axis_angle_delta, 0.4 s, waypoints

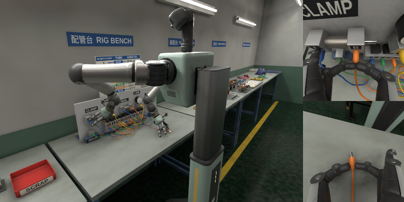R 294 -144 6, -67 -10 -73, -29 95 14, 7, tips 0 -16 129, 23 87 142, 0 9 131, -23 96 135. L 584 259 153, 64 10 -76, -2 -99 -15, 0, tips 0 13 128, 23 -85 142, 0 -1 128, -23 -81 144. Base. Camera -458 797 637, 67 -68 -29, -72 -70 -2

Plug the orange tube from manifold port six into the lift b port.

right position: 0.1 -0.1 -0.2; rotation: -0.95 0.11 0.30 1.1; gripper: 0.0; thumb: 0.0 1.6 -1.1; index: 0.0 0.8 -0.6; middle: 0.0 -2.5 -2.0; ring: 0.0 1.0 -1.0
left position: 1.3 0.0 0.2; rotation: -0.76 -0.49 0.42 0.8; thumb: 0.0 -1.7 -1.1; index: 0.0 0.4 0.2; middle: 0.0 2.2 -1.7; ring: 0.0 0.2 0.0
base: 0.0 0.0 0.0
